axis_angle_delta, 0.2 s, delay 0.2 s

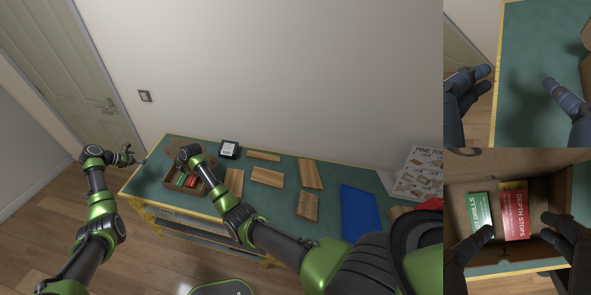R 661 83 109, 13 -14 -98, -41 -91 8, 58, tips 0 -38 145, 12 37 147, -12 37 147. L 765 361 169, 70 -17 -69, -43 -88 -22, 65, tips 0 42 145, 12 -41 146, -12 -41 147. Base. Camera 116 -10 840, 70 -11 -71, -15 -99 0

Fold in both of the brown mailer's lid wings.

right position: -0.1 -1.0 0.3; rotation: -0.49 -0.41 0.77 3.6; gripper: 6.0; thumb: 0.0 -0.2 0.0; index: 0.0 0.2 0.0; middle: 0.0 0.2 0.0
left position: -0.6 -0.9 0.1; rotation: 0.68 -0.32 -0.66 3.4; gripper: 6.6; thumb: 0.0 0.0 0.0; index: 0.0 -0.1 0.0; middle: 0.0 0.0 0.0
base: 0.0 0.0 0.0
